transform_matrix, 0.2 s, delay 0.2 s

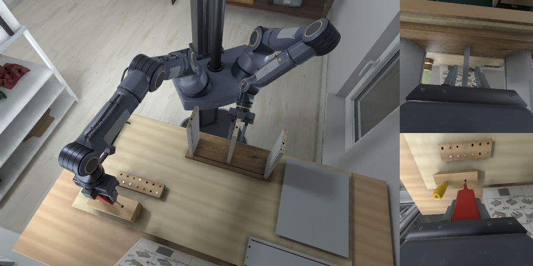R 515 -610 251, 9 -8 -99, 61 79 -1, 42. L 402 -86 104, 64 -51 -58, 63 78 0, 40. Base. Camera 818 -393 988, -48 17 -86, 35 94 -2
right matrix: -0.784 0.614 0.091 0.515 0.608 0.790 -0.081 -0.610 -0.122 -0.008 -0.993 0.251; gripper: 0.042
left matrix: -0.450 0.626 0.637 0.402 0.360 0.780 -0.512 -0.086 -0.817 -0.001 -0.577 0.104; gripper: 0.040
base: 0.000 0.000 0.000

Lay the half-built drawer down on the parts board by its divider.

right matrix: -0.784 0.614 0.091 0.515 0.608 0.790 -0.081 -0.610 -0.122 -0.008 -0.993 0.252; gripper: 0.032
left matrix: -0.451 0.626 0.636 0.423 0.362 0.779 -0.512 -0.102 -0.816 -0.001 -0.578 0.086
